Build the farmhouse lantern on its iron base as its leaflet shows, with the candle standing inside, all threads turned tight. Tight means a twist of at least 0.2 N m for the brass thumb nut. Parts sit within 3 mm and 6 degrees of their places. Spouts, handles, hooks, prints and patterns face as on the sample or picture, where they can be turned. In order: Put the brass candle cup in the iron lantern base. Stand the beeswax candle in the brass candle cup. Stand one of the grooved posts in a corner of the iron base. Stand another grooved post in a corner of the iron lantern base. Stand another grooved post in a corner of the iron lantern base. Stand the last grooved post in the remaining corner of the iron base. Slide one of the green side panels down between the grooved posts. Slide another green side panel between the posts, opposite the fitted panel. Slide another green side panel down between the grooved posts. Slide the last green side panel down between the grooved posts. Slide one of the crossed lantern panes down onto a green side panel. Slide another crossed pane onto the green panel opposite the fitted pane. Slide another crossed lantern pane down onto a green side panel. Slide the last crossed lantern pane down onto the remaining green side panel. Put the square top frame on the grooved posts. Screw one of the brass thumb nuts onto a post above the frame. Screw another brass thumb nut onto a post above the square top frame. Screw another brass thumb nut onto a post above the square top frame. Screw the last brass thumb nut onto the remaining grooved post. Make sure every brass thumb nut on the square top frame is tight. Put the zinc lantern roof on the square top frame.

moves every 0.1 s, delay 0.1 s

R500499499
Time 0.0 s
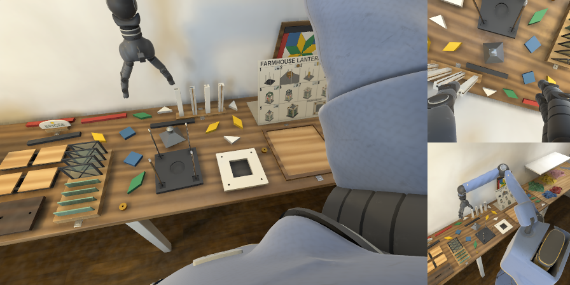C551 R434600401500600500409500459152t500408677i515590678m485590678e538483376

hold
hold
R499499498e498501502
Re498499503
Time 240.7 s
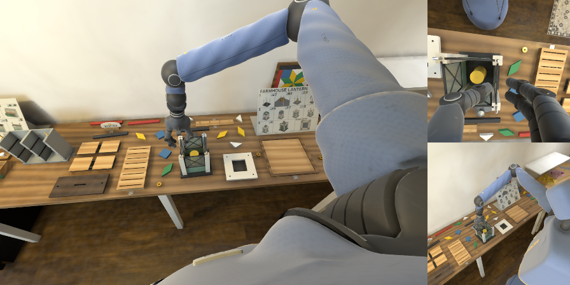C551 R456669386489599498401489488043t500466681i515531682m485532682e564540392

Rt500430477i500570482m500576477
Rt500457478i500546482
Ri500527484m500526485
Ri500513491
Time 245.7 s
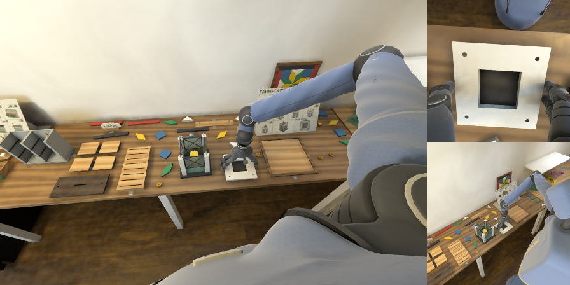C551 R535719384500600500400500491152t500401672i515598674m485600672e620567374

Ri500497501m500499500
Rt500510504i500491504m500495502
Rt500519507i500485506m500489504
R499494499t500521508i500483507m500485506
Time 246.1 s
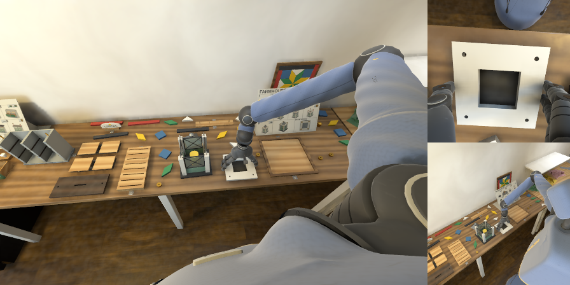C551 R535719384500600500400500491152t500403674i515595675m485596675e621567374

R499484499t500521508i500482507m500484506
R499471499
R498459499t500521507m500485505e509481496
R496451499m500486505e510476496
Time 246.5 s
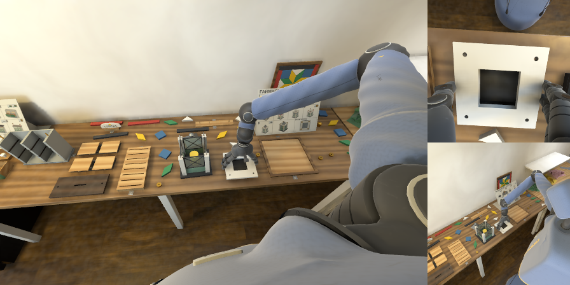C551 R535712384500600500400500491152t500404674i515594676m485594676e623564372

R495444500500499500500e511475494
R494440500e510474495
R493439500e506474496
R487441502499499499500e499476500
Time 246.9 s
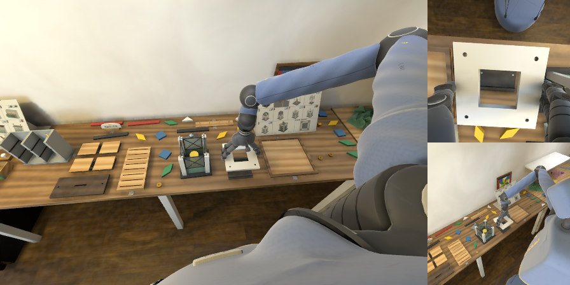C551 R533689385499600501401500490152t500404674i515595676m485595675e628552370

R472445506e483475510
R459460508500499499500e468481519
R447477511500499499500e454488526
R441491512e446496528
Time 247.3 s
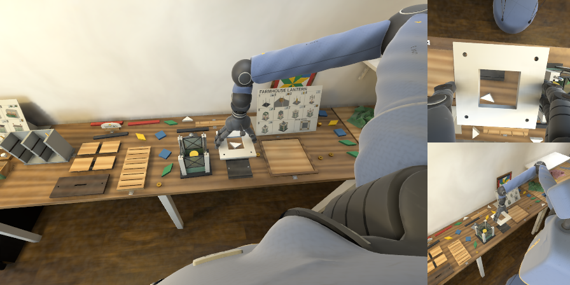C551 R522667387500600501401500489152t500404674i515595676m485595675e621542374

R438498513500499500500e444499526
R439500512e443499523
R441500511500499501500
R443501511
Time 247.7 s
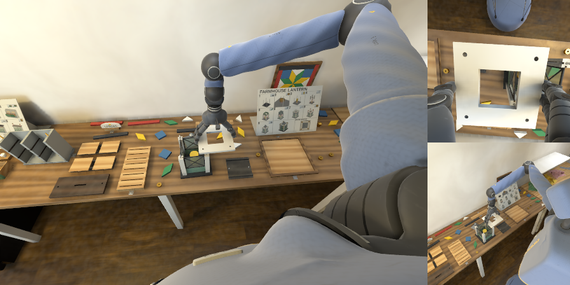C551 R500666392501600500401501488152t500404674i515595676m485595675e595540386

R448503510501499500500
R456503509e458504509
R471508505e473506505
R486509502e487508502
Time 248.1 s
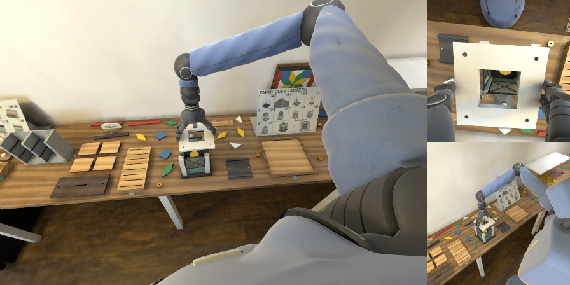C551 R474669398501600500401501486152t500404674i515595676m485595675e573543391

R496504499
hold
hold
hold
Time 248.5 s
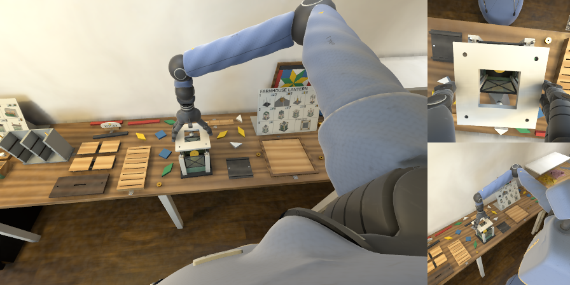C551 R471670399501600500401501486152t500404674i515595676m485595675e569543392

hold
R499499499
hold
R500498498
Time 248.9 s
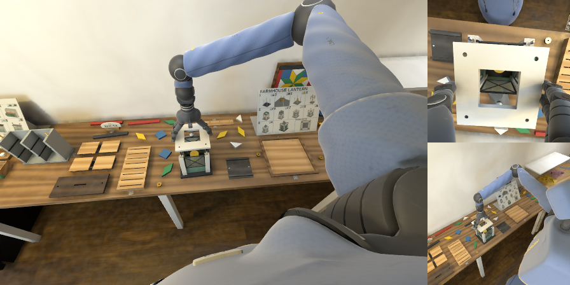C551 R470670399501600500401501486152t500404674i515595676m485595675e569543392

R501498491499499500500t500522508i500483506
R501499482
R501502479
R501504483499500499500
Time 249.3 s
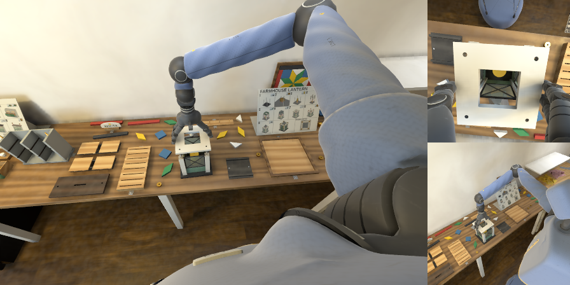C551 R471671394500600499401500485152t500404675i515595676m485595675e570543392

R500503489
hold
R500498499
hold
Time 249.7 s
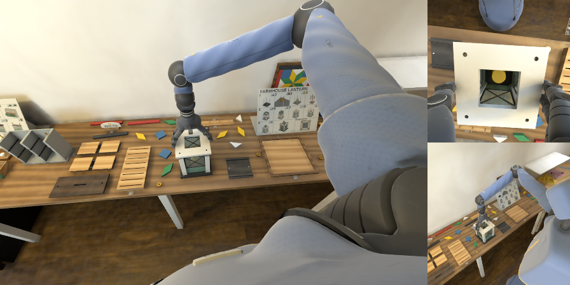C551 R471672391501600498401501485152t500404675i515595676m485595675e570545392

hold
hold
R499499498
R499501498
R499503499
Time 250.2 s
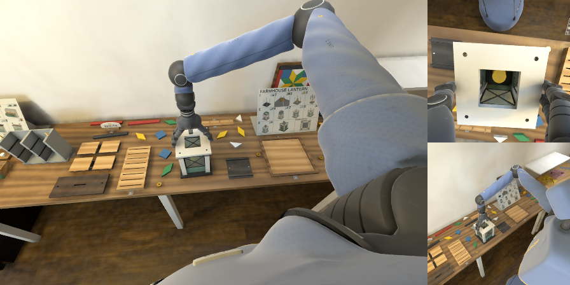C551 R471672391501600498401501485152t500404675i515595676m485595675e570545392

R500504499
R500504499
R499504498
R499504498
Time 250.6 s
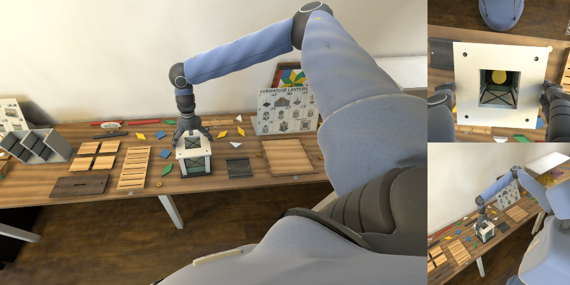C551 R471674391501600498401501485152t500404675i515595676m485595675e569546392

R500504498e499503500
R500504498e499503500
R500504498e500504500
R500504499e500504500
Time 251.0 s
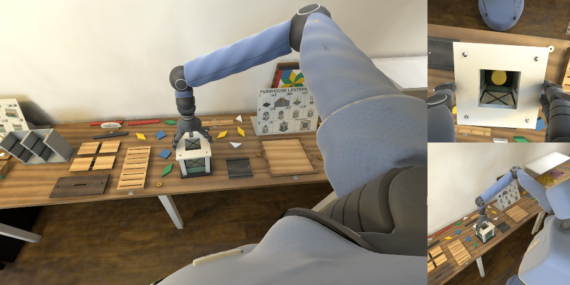C551 R471678391501600498401501485152t500404675i515595676m485595675e569548392

R500503499
R500498498
hold
R499499499
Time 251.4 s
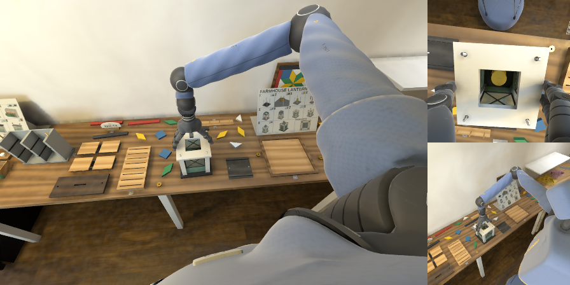C551 R471678391501600498401501485152t500404675i515595676m485595675e569548392

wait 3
Rt500515505i500489504m500492503
Rt500503501i500497501m500498501
Rt500499499i500501499m500501499
Rt500498499i500502499m500502499
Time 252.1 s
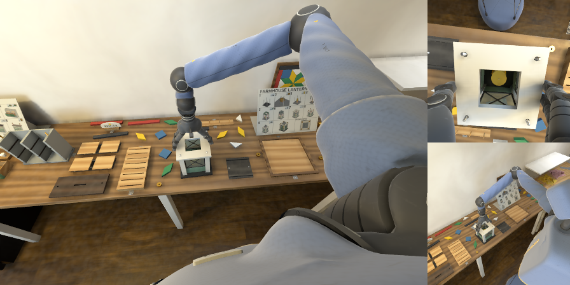C551 R471678391501600498401501485152t500404674i515596675m485596675e569548392

Rt500497498i500503498m500503498
Rt500494496i500505496m500505496
Rt500492495i500507495m500507495
Rt500495497i500505497m500504498
Rm500502499
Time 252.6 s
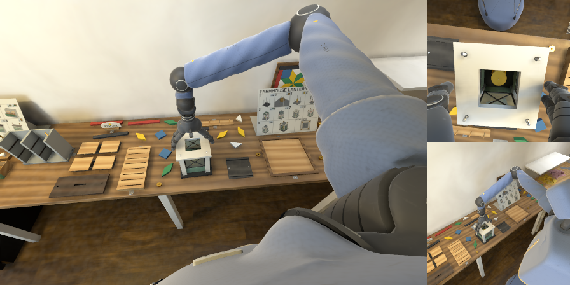C551 R471678391501600498401501485152t500397670i515601671m485601671e569548392

hold
R499496499
R500489499
R500480498
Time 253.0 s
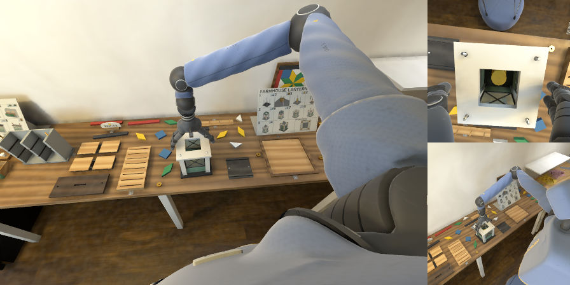C551 R471678391501600498401501485152t500395669i515604670m485603670e569548392

R500473498
R499470499
R499474499e504484499
R499483498e499482499
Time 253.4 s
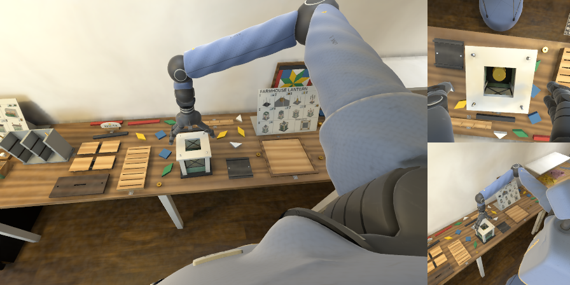C551 R471666391501600499401501485152t500395669i515604670m485603670e571542392

R498491499e497487499
hold
hold
hold
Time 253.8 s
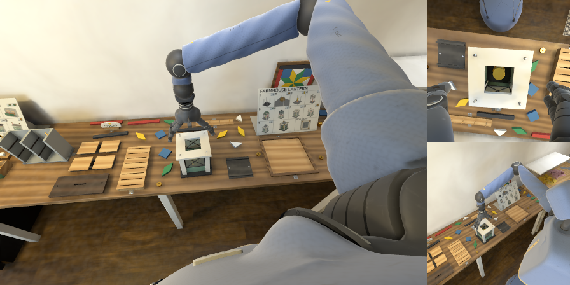C551 R471662391501600498401501485152t500395669i515604670m485603670e570536391

R500499498t500507505i500493505m500495504
R499499497500499500500t500513508i500487508m500489507
R498499497t500514507i500486507m500489507
R498499497500499500500t500512504i500485504m500488505
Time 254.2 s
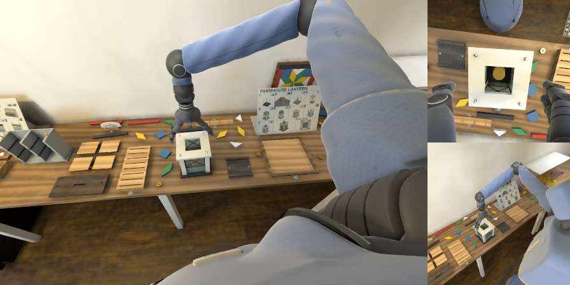C551 R471663391501600498401501485152t500401673i515598674m485599673e570536391

R498498498t500508501i500488501m500488502
R498498498500499500500t500503500i500488500m500489501
R498499498i500489500m500488500
R498499497500499500500t500506500i500488500m500489500
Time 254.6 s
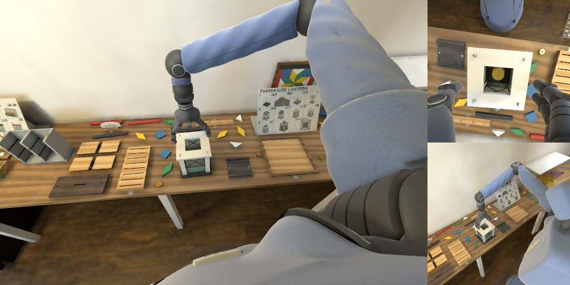C551 R471663390501600498401501483144t500414677i515578678m485581678e569536391

R498499497t500511500i500488500m500489500
R498498498500499500500t500511500i500488500m500489500
R498499498t500509500i500488500m500489500
R498499497501499500500t500508500i500488500m500489500
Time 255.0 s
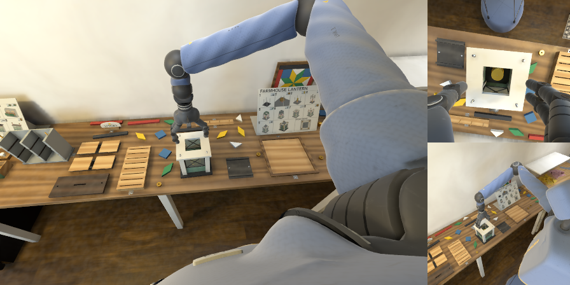C551 R470663390501600498402501482117t500425677i515563678m485566678e569536391

R498499497501498500500t500508500i500488500m500489500
R497498497t500509499i500488500m500488500
R497498497500499500500t500510500i500488500m500488500
R497499497500498500500t500510500i500488500m500488500
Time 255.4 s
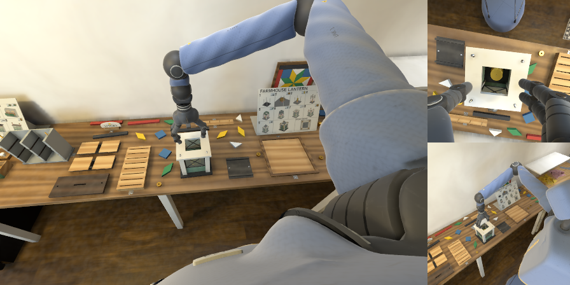C551 R469663389501600499402501480092t500436677i515548678m485552678e568536392

R497499497500498500500t500511500i500488500m500488500
R497499496500498500500t500510500i500488500m500488500
R496498496500498500500t500510500i500488500m500488500
R495498495500497500500t500512500i500494500m500488500
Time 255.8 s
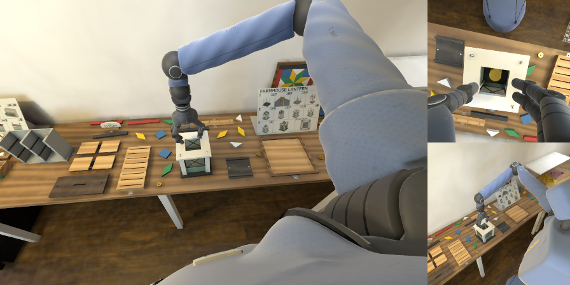C551 R468663388501600498403501477065t500449677i515533678m485538678e567536392

R493499494500496500500t500512500i500495500m500489500
R492499493500495500500t500512500i500496500m500494500
R489499492500493500500t500513500m500496500
R487499490500491500500t500505500i500499500
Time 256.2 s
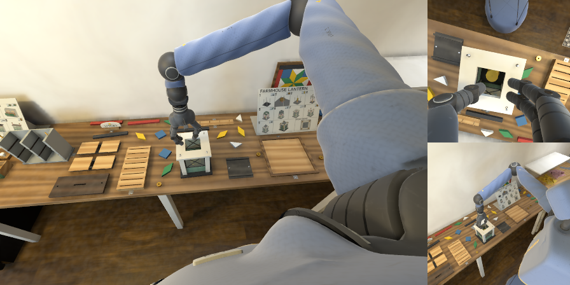C551 R466663387501600498404501472043t500462677i515527678m485527678e564536392

R485499488500490500500t500505499i500495499m500495499
R482499486500488501500t500504500i500499500m500499500e483498501
R478499484500486501500t500506499i500497499m500497499
R475499482500483501500t500511497i500493498m500493498
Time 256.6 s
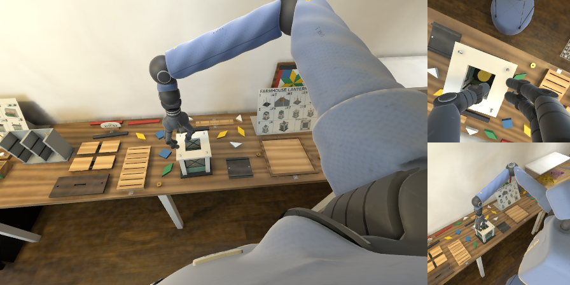C551 R458664381501600498411500454030t500471677i515524678m485523678e557536392

R472500479500480500500t500502500i500502500m500502500
R468500476500477500500e464498499
R463504473500474501500e460500498
R460509472500470501500i500502501e455503496
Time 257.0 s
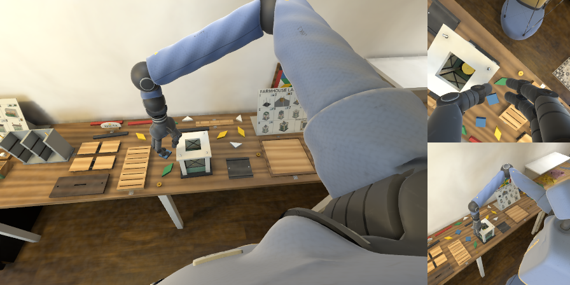C551 R445664372501600499430500428027t500475676i515524677m485524678e543535392

R462519472500467501500t500499500e454509495
R466529475501465501500e458515495
R472540480501465501500e460522494
R478548483500466501500e466528494
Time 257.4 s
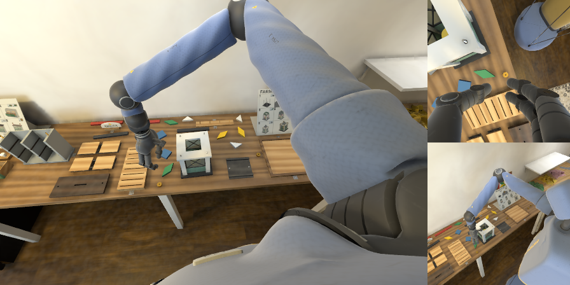C551 R430675361501600499475500403029t500474676i515525678m485525678e523538390

R481550486500468501500e469529493
R484548487501471501500e471526493
R487542489501475502500e476523493
R490537491500481501500
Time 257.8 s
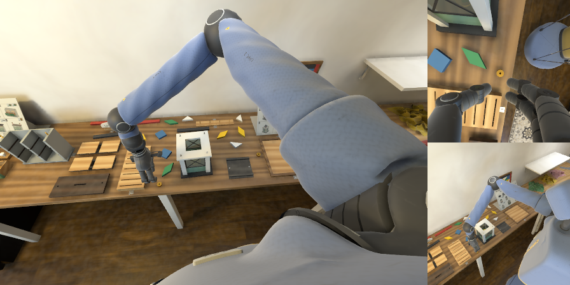C551 R422694356501600500517499401029t500474676i515525678m485525678e507549386

R494530495500489501500
R497522498501495501500
R500512499
hold
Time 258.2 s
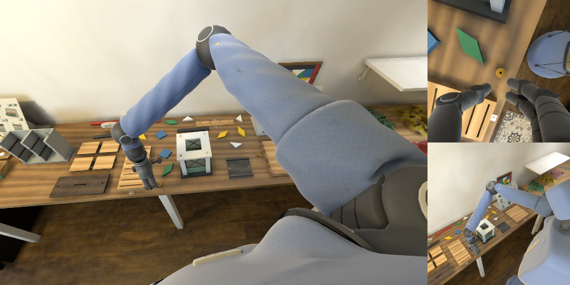C551 R420710354500600500536500407029t500474676i515525678m485525678e501558384

R500498499
hold
hold
hold
R507502502
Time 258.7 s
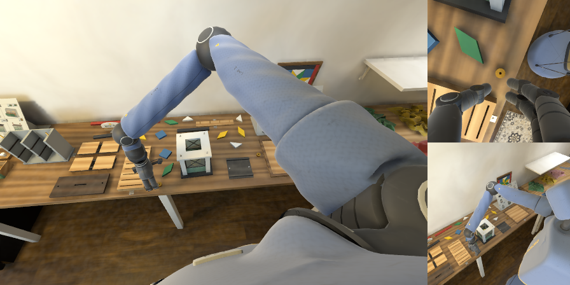C551 R419710354500600500536500407029t500474676i515525678m485525678e501558384

R513507504500501500500
R514515503
R510520501e508522501
R505519500500500499500e507525500
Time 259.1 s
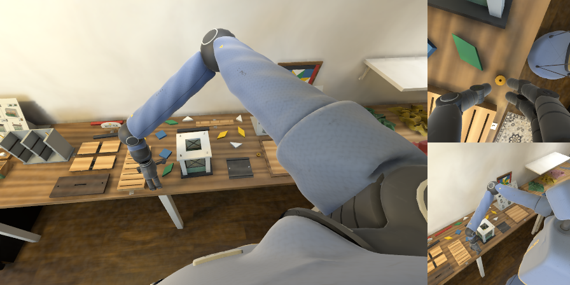C551 R424713355500600500535500406029t500474676i515525678m485525678e505561385

R501513500e508523500
R499507498500500500500
hold
hold
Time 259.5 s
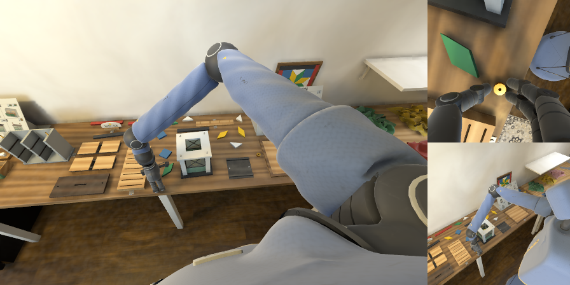C551 R425720356500600500535499406029t500474676i515525678m485525678e507569385

Rt500503500i500495500m500496500
Rt500504500
Rt500504500i500494500m500496500
Rt500504500i500494500m500496500
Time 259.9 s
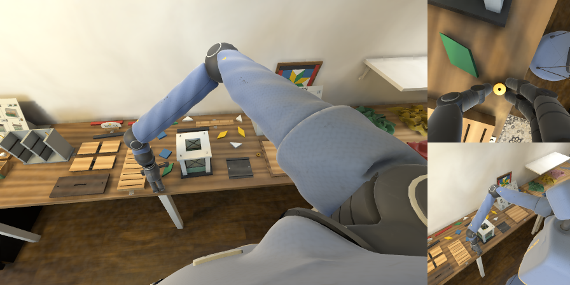C551 R425720356500600500535500406026t500475676i515523678m485523678e507570385

Rt500504500i500495500m500496500
R500499499t500499500i500499499m500496500
Rt500499500i500500499m500495500
Rt500503499i500497499m500499500
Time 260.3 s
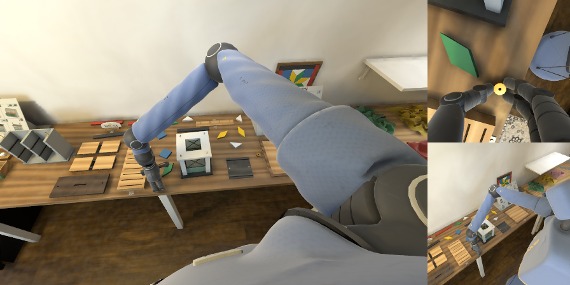C551 R425720356500600500535500406018t500479677i515519679m485519678e507569385

Rt500509498i500493499m500497499
Rt500511497i500491498m500495498
R499497499
R499487498500499500500t500509497i500490497m500494498
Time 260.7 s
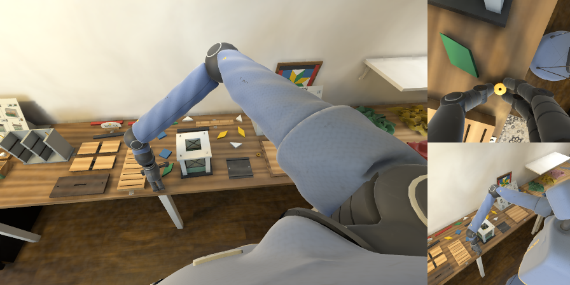C551 R425720356500600500535500406014t500481676i515518678m485517678e507569385

R499474497500496500500
R497464493500487500500
R494458488500477500500
R492457484500471499500t500510496i500490496m500493497e485460497
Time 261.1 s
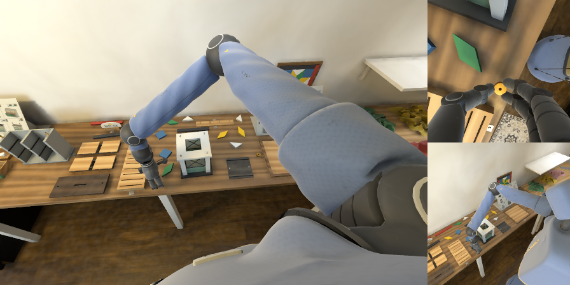C551 R424710354500600500544500410013t500481676i515517679m485516678e508562386

R491459482500468499500t500511496i500489496m500492497e483457495
R490460482500466500500t500513495i500488495
R491461483500466500500m500492497
R492462482499466499500
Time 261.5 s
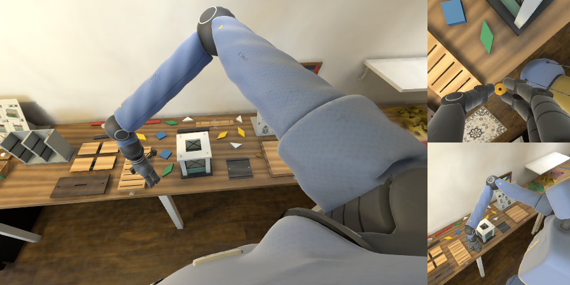C551 R421694348499600500580501441013t500481676i515517678m485516677e502545385

R491460483499466499500
R491461482500467500500e488461488
R492462482500467500500
R492463483499468499500
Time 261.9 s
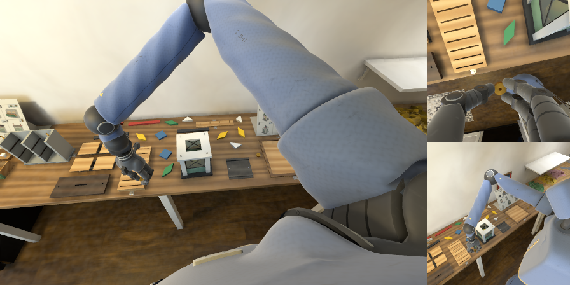C551 R417676340499600500599501488013t500481676i515517678m485516677e496527380

R491465485499471499500
R494474488500478500500
R496482491500485500500
R498491495499492500500
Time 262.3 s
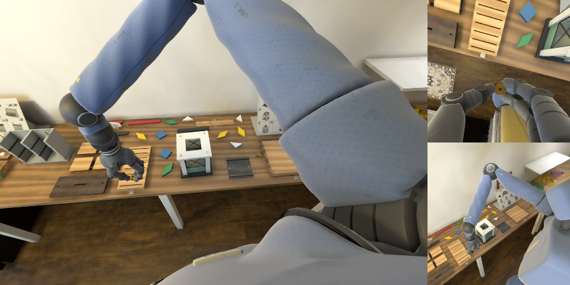C551 R415661334500600500595500531013t500481676i515517678m485516677e494512375

hold
R499499499
hold
hold
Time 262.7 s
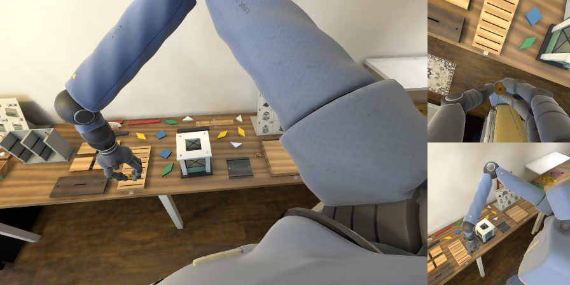C551 R414659333500600499593501538013t500481676i515517678m485516677e493511375

B502502494
B506506482
B510511470
R499500500 B513515459
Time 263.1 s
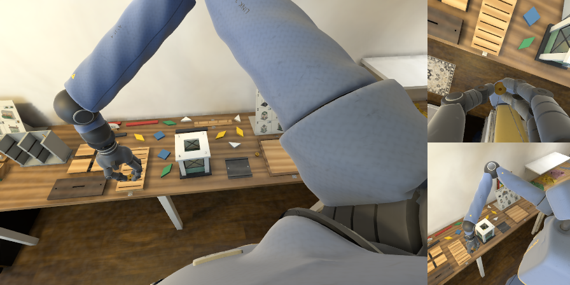C551 R414659334500600499593500538013t500481676i515517678m485516677e493511375

B517518449
B520521440
B522523433
B524525428
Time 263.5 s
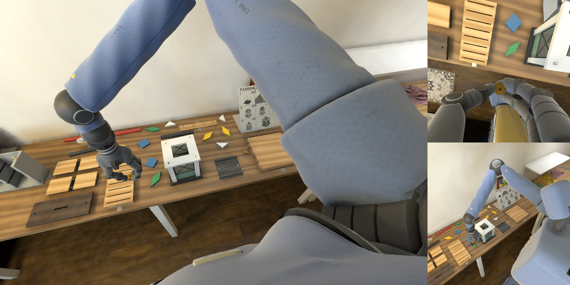C551 R414659334500600499593500538013t500481676i515517678m485516677e493511375

B526526425
B526526424
B525525426
B524524430
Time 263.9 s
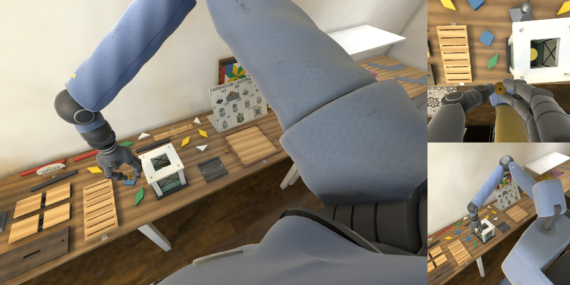C551 R414659334500600499593501538013t500481676i515517678m485516677e494511375

B522522435
B519520443
B515517452
B512513463
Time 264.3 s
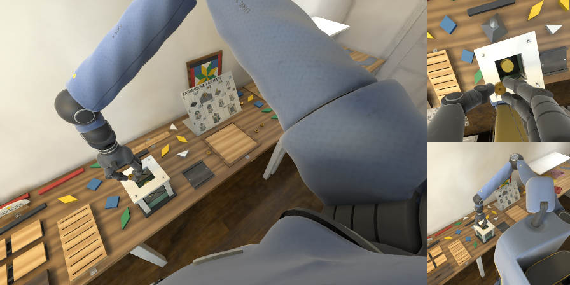C551 R415659333500600499593501538013t500481676i515517678m485516677e494511375

R500499498501500500500 B508509475
B504504487
hold
R500498498
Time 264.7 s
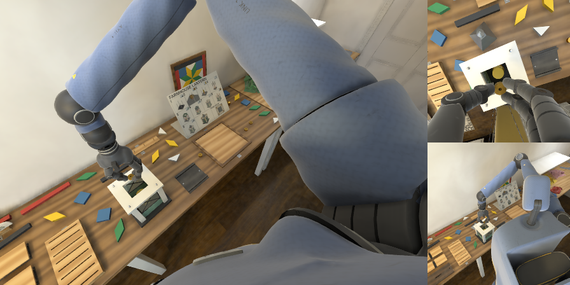C551 R415660333500600499593501538013t500481676i515517678m485516677e494510375

hold
hold
R499499498500499500500
R499500495500492500500
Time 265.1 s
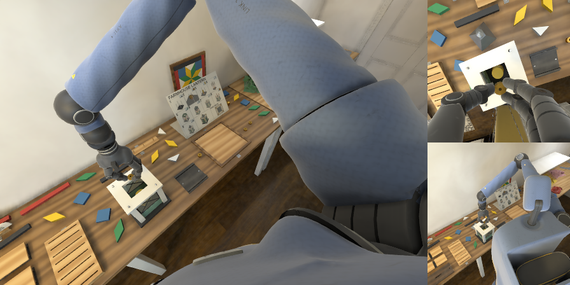C551 R414659333500600500593500538013t500481676i515517678m485516677e493510375

R500501491500484500500
R500502485500475500500
R499502481501467500500
R499503480501463500500e483491488
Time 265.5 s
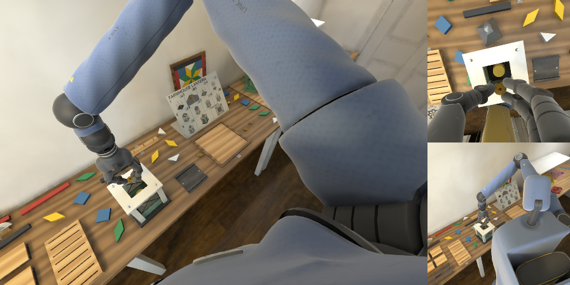C551 R414660330500600499581501558013t500481676i515517678m485516677e491509373

R500504479500462500500e483491487
R500504478500462500500
R499503479500461500500
R500504480500461499500
